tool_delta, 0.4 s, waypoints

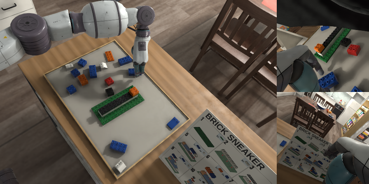R 212 483 -16, 0 100 0, 82 0 57, 119, tips 21 -14 152, 30 130 154, 6 130 155. L 88 808 608, 0 100 -3, -14 3 99, 23, tips 21 -28 153, 22 -88 155, 9 -54 93. Base. Camera 848, 10 85 51, 99 -12 0

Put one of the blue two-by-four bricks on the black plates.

Rt500500500 L501500509500500500491t500494500i501507500m500500499 B500500500
